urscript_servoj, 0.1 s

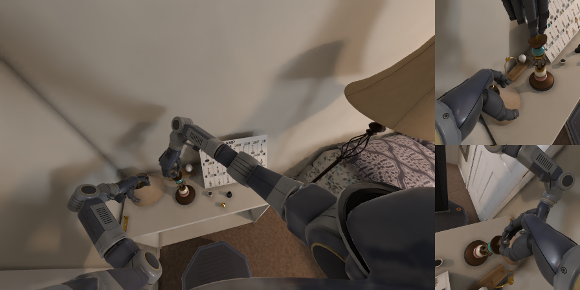R joints -15 58 -34 36 65 -92 -94, 480 100 294, -1 0 -100, -62 78 0, 21, tips 15 27 125, 24 62 125, 6 63 126, -10 40 58, -21 40 53. L joints -2 13 37 86 30 -87 -56, 453 271 223, -9 -19 -98, -90 43 0, 64, tips 15 -7 125, 24 -87 126, 6 -86 125, -10 -40 66, -21 -39 60. Torso joints 785. Base. Camera 109 -16 901, 62 -15 -77, -23 -97 0
servoj([-0.2630, 1.0048, -0.5965, 0.6324, 1.1392, -1.6023, -1.6372]) # right
rq_move(200) # right
set_thumb([0.015, 0.027, 0.125]) # right
set_index([0.024, 0.062, 0.125]) # right
set_middle([0.006, 0.063, 0.126]) # right
set_ring([-0.010, 0.040, 0.058]) # right
set_little([-0.021, 0.040, 0.053]) # right
servoj([-0.0300, 0.2319, 0.6502, 1.5003, 0.5181, -1.5115, -0.9768]) # left
rq_move(84) # left
set_thumb([0.015, -0.007, 0.125]) # left
set_index([0.024, -0.087, 0.126]) # left
set_middle([0.006, -0.086, 0.125]) # left
set_ring([-0.010, -0.040, 0.066]) # left
set_little([-0.021, -0.039, 0.060]) # left
set_torso([0.785])
set_base([0.000, 0.000, 0.0000])

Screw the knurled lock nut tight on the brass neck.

servoj([-0.2154, 0.9257, -0.5862, 0.7817, 1.0955, -1.5401, -1.4586]) # right
rq_move(239) # right
set_thumb([0.016, 0.042, 0.121]) # right
set_index([0.023, 0.057, 0.124]) # right
set_middle([0.006, 0.054, 0.123]) # right
set_ring([-0.010, 0.041, 0.057]) # right
set_little([-0.021, 0.041, 0.052]) # right
set_thumb([0.015, -0.008, 0.125]) # left
set_middle([0.006, -0.087, 0.125]) # left
set_base([0.000, 0.000, -0.0001])
